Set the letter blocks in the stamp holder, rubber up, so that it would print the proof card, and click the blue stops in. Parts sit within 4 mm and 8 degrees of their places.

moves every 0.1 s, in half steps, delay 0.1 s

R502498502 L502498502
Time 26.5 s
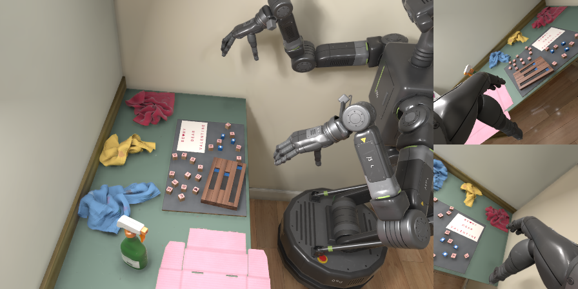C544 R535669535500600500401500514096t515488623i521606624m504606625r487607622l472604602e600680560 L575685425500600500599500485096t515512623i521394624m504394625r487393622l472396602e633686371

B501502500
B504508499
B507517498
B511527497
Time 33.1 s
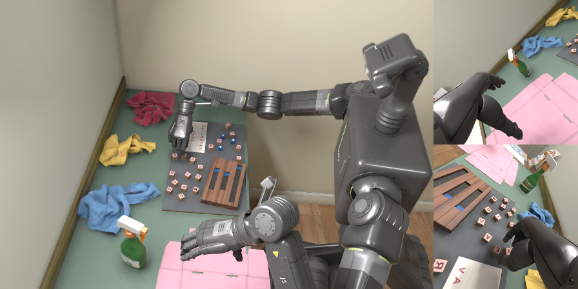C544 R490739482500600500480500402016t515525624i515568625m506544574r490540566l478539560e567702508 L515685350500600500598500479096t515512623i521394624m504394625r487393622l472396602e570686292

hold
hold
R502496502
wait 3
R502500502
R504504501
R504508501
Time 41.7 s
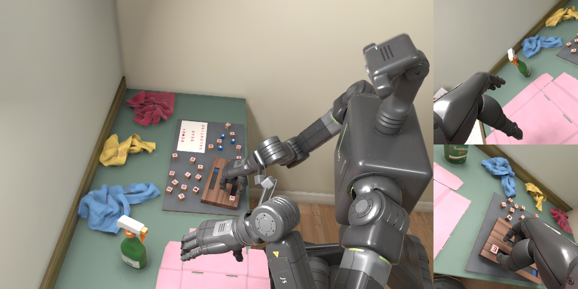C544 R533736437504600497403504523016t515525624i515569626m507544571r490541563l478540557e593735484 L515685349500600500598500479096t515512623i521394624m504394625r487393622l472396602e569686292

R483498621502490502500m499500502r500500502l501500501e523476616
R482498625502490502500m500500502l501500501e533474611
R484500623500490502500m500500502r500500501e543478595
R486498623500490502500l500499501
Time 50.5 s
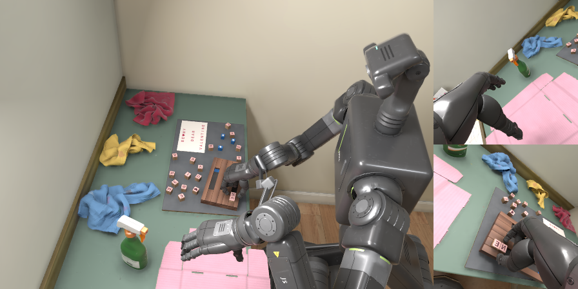C544 R534743436502600497403503523018t515525624i514571625m506544568r490541560l478540553e596736486 L515685350500600500598500479096t515512623i521394624m504394625r487393622l472396602e569686292

R500486500i500499500m500500505r500499505l501500503
R498472502i500496501m500500505l500500503
R493464505500494500500m500500502r500500502l500500502
R481464512500484500500m500500501
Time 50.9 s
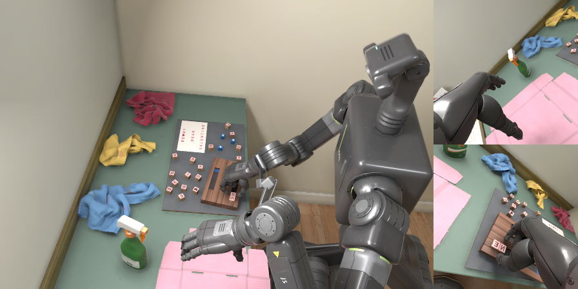C544 R534740436502600497403503523017t515525624i515570625m506543573r490540565l478540558e594736485 L515685350500600500598500479096t515512623i521394624m504394625r487393622l472396602e569686292

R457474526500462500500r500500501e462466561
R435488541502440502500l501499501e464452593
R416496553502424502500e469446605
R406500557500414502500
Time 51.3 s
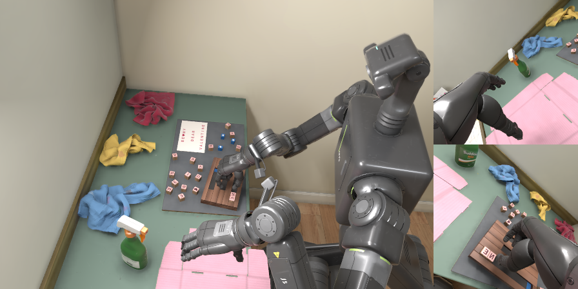C544 R526736441503600499400503497017t515525624i515569626m507543574r490540566l479539560e588728498 L515685349500600500598500479096t515512623i521394624m504394625r487393622l472396602e569686292

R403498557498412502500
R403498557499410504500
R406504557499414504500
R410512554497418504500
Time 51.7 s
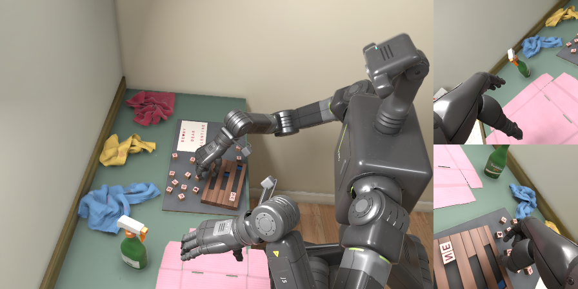C544 R510736449503600501414503450016t515525624i515569626m507543574r490540566l479539560e583720508 L515685350500600500598500479096t515512623i521394624m504394625r487393622l472396602e570686292

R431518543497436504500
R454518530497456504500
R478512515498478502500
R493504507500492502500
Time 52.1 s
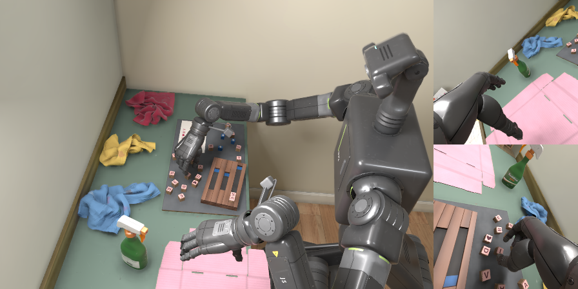C544 R495740458500600500444500417016t515525624i515569626m507543574r490540566l479539560e574711509 L514685350500600500598500479096t515512623i521394624m504394625r487393622l472396602e570686292

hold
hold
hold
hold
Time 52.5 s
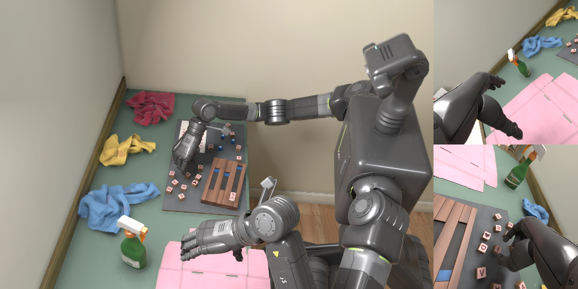C544 R495740458500600500446500416016t515525624i515569626m507543574r490540566l479539560e574711509 L514685350500600500598500479096t515512623i521394624m504394625r487393622l472396602e570686292

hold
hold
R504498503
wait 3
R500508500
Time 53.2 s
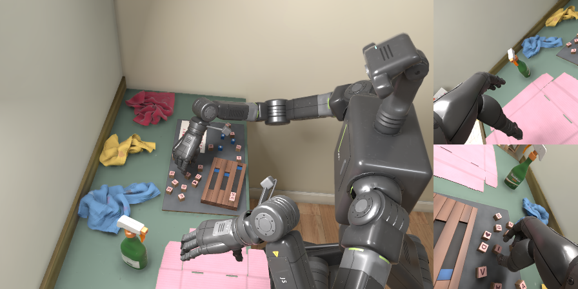C544 R495740458500600500446500416016t515525624i515569626m507543574r490540566l479539560e575711510 L514685350500600500598500479096t515512623i521394624m504394625r487393622l472396602e570686292

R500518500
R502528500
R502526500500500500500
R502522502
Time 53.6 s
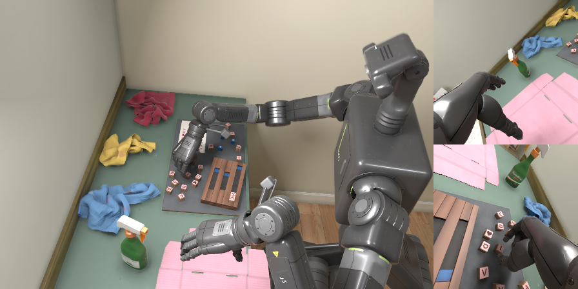C544 R495744458500600500446500416016t515525624i515569626m507543574r490540566l479539560e575713509 L514685350500600500598500479096t515512623i521394624m504394625r487393622l472396602e570686292

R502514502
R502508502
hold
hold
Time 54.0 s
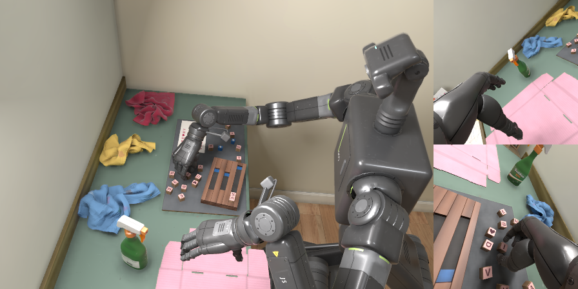C544 R495747458500600500446500416016t515525624i515569626m507543574r490540566l479539560e576713508 L514685350500600500598500479096t515512623i521394624m504394625r487393622l472396602e570686292

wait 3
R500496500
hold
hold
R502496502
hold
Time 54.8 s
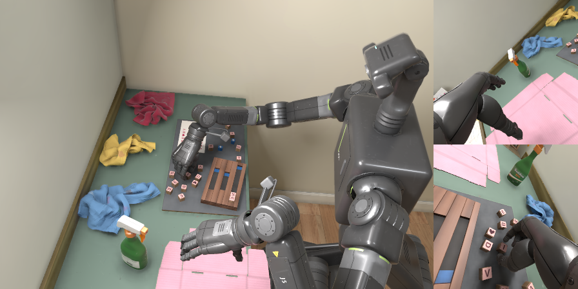C544 R495747458500600500446500416016t515525624i515569626m507543574r490540566l479539560e576713508 L514685350500600500598500479096t515512623i521394624m504394625r487393622l472396602e570686292

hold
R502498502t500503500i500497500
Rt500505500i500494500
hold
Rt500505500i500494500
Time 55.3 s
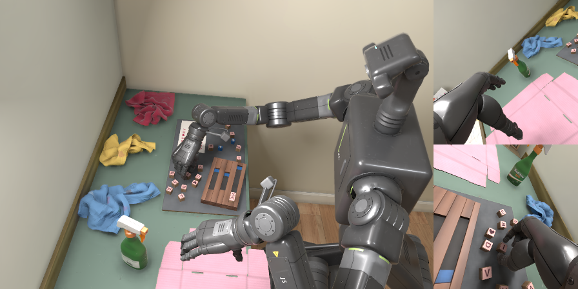C544 R495746458500600500446500416013t515527624i515566626m507543574r490540566l479539560e576713508 L514685350500600500598500479096t515512623i521394624m504394625r487393622l472396602e570686292

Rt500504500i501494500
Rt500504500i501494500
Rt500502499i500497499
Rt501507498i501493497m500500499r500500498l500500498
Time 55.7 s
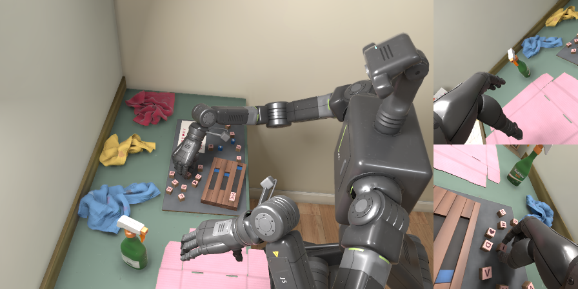C544 R495746458500600500446500416006t515531625i516560626m507543574r490540566l479539560e576713508 L514685350500600500598500479096t515512623i521394624m504394625r487393622l472396602e570686292

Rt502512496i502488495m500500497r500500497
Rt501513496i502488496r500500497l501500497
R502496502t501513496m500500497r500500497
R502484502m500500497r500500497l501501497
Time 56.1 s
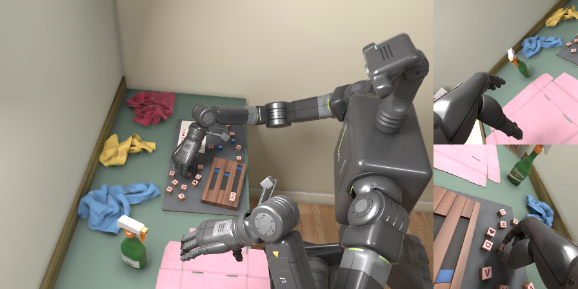C544 R495746458500600500446500416005t515532624i516559625m507544571r490540563l479539557e576713508 L514685350500600500598500479096t515512623i521394624m504394625r487393622l472396602e570686292

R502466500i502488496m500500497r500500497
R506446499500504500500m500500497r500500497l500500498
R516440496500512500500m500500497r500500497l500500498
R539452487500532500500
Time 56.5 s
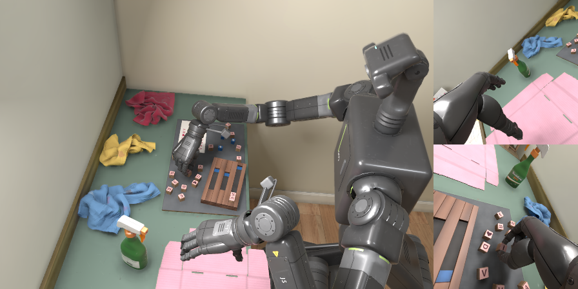C544 R495740458500600500445500417005t515532624i516560625m507544568r490540560l479539554e575711510 L514685350500600500598500479096t515512623i521394624m504394625r487393622l472396602e570686292

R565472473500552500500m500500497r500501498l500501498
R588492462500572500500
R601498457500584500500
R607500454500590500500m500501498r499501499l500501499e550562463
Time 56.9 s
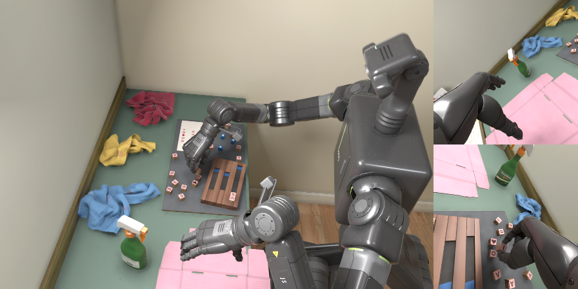C544 R505735454500600501424500435005t515532624i516560625m507544565r490540558l479540552e581716512 L514685350500600500598500479096t515512623i521394624m504394625r487393622l472396602e570686292

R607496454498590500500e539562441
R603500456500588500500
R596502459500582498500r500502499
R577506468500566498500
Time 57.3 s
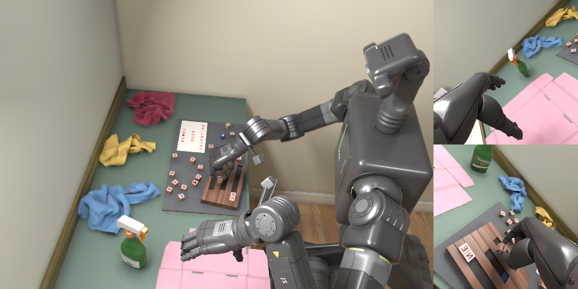C544 R527736445500600500400500494006t515532624i516560625m507545563r490541557l478541551e591730500 L515685349500600500598500479096t515512623i521394624m504394625r487393622l472396602e570686292

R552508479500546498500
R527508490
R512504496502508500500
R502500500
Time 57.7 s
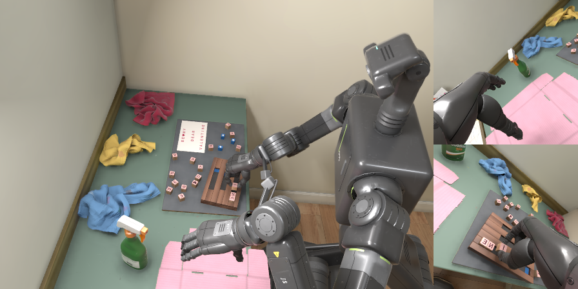C544 R536737441500600500402500521006t515532624i516560625m507545563r490543556l478541551e592733493 L515685349500600500598500479096t515512623i521394624m504394625r487393622l472396602e569686292

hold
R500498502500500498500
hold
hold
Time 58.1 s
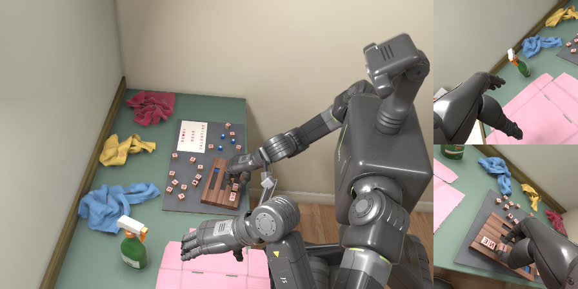C544 R536737441500600500402500521006t515532624i516560625m507545563r490543556l478541551e592733492 L515685350500600500598500479096t515512623i521394624m504394625r487393622l472396602e570686292

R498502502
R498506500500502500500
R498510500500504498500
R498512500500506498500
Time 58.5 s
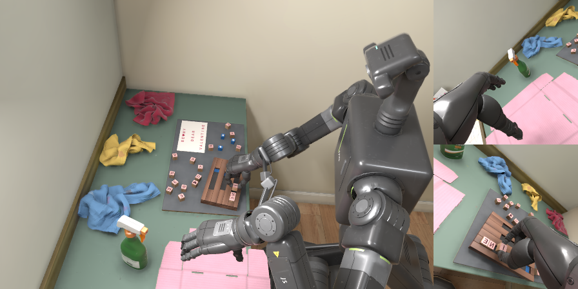C544 R536738441500600500402500522006t515532624i516560625m507545563r490543556l478541551e592733492 L515685350500600500598500479096t515512623i521394624m504394625r487393622l472396602e570686292

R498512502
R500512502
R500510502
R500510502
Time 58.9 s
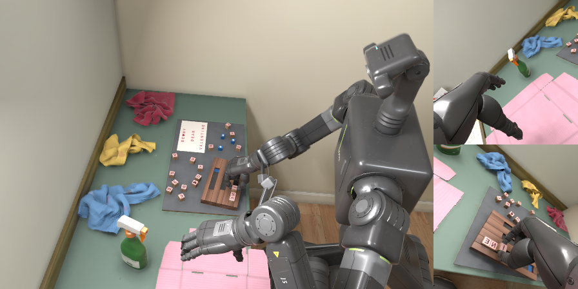C544 R535740441501600500403501524006t515532624i516560625m507545563r490543556l478541551e593734492 L515685350500600500598500479096t515512623i521394624m504394625r487393622l472396602e570686292

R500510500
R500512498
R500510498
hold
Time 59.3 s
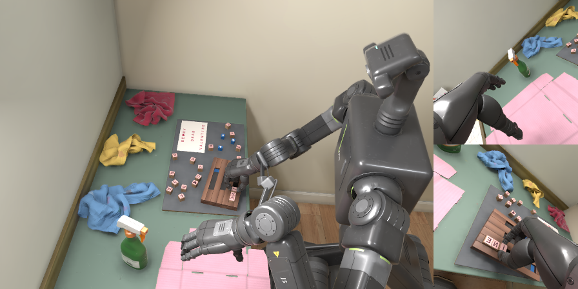C544 R535742440501600500403501524006t515532624i516560625m507545563r490543556l478541551e594734492 L515685350500600500598500479096t515512623i521394624m504394625r487393622l472396602e570686292

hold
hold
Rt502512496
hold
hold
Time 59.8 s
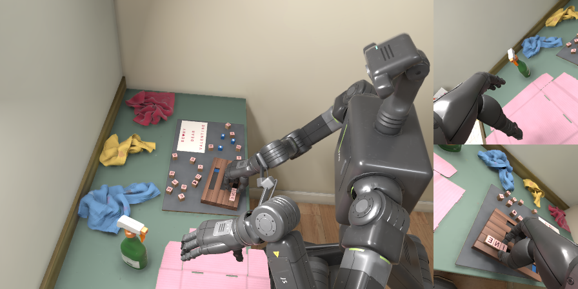C544 R535743440501600500403501524005t515532624i516560625m507545563r490543556l478541551e595734492 L515685350500600500598500479096t515512623i521394624m504394625r487393622l472396602e570686292

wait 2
R500500502t501506498i501494498
Rt499500500i500499500
Rt500499500i500501500
R500500502t500499500i500502500
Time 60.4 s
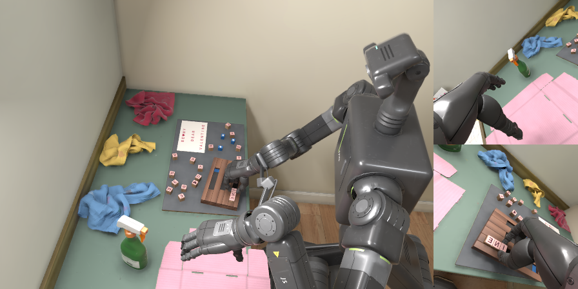C544 R535743440501600500403501524007t515531624i516560625m507545563r490543556l478541551e595734492 L515685350500600500598500479096t515512623i521394624m504394625r487393622l472396602e570686292

Rt501499500i500503500
Rt500498500i499503500
Rt500497500i499504500
Rt500498500i499504500
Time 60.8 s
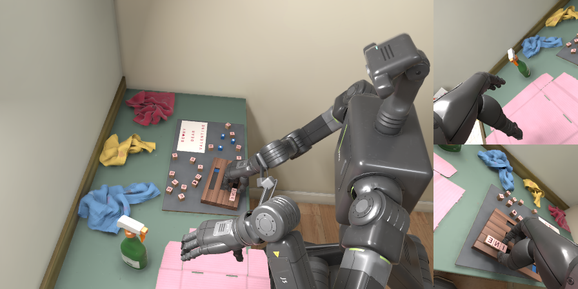C544 R535743440501600500403501524010t515529624i515562625m507545563r490543556l478541551e595734492 L515685350500600500598500479096t515512623i521394624m504394625r487393622l472396602e570686292

Rt500501500i500504500
Rt500501500
hold
hold
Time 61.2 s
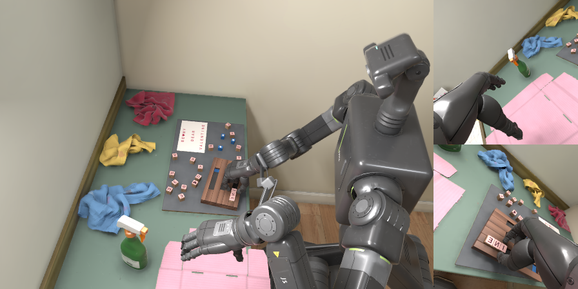C544 R535743440501600500403501524012t515528624i515566625m507545563r490543556l478541551e595734492 L515685350500600500598500479096t515512623i521394624m504394625r487393622l472396602e570686292

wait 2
R500492502i499500501
R500478502
R501464508i500501501m500500502r500499501l500499501
R504458518500498500500t500499500i500500499m500498504r500498504l501498503
R508464543500494500500i500500499m500499507l500498505e494486535
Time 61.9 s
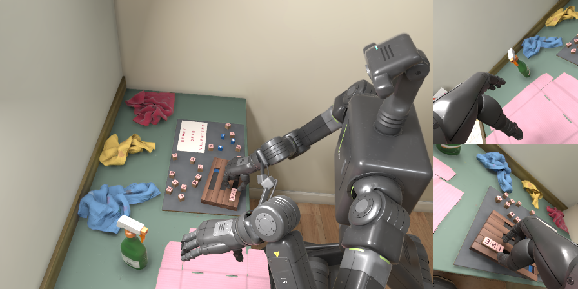C544 R535738441501600500403501524013t515528624i515567626m507544565r490542558l478540552e592733492 L515685349500600500598500479096t515512623i521394624m504394625r487393622l472396602e570686292

R512478577500488500500m500500504r500499507
R518492609500482500500m500500502l500500502
R523498628500480500500m499500502r500500504l501500502
R523502632500480502500r500500502
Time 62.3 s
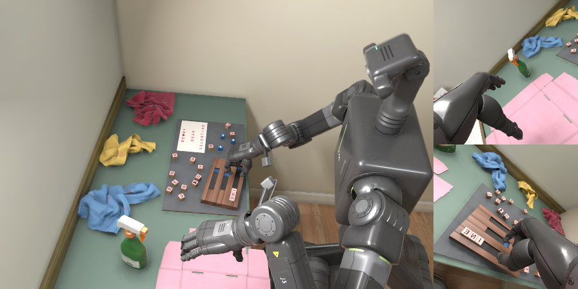C544 R538735458501600500401501514013t515527624i515567625m507543569r490540564l478539557e601730509 L515685350500600500598500479096t515512623i521394624m504394625r487393622l472396602e569686292

R521506630500480502500m500500502l500500502
R518512611500482502500m500500502r500500501l500500502
R513516583500486500500m500500502
R508516549500492500500m500500502
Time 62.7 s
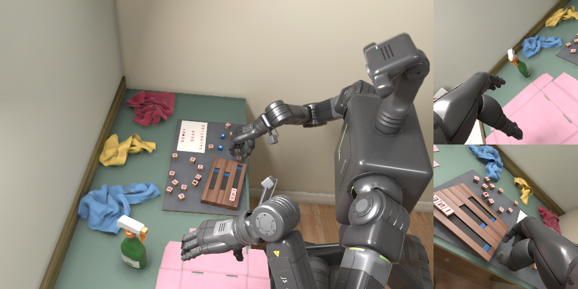C544 R541737480500600500400500502013t515527624i515567625m506543571r490540566l478539559e619722527 L515685350500600500598500479096t515512623i521394624m504394625r487393622l472396602e570686292

R503510522m500500502
R501502506m500500502
R500498502500500500500
Rm500501501
hold
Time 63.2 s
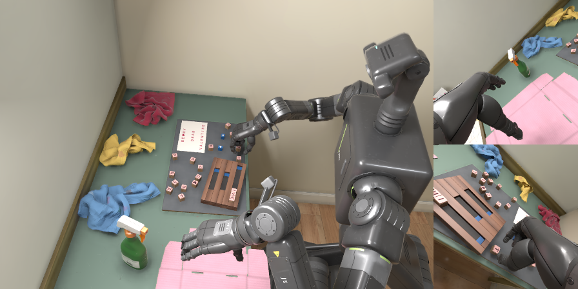C544 R542738482500600500400500501013t515527624i515567625m507543574r490540566l478539559e622720530 L515685350500600500598500479096t515512623i521394624m504394625r487393622l472396602e570686292

R500500500
R500506500
R500512500
R500520500
R500524500
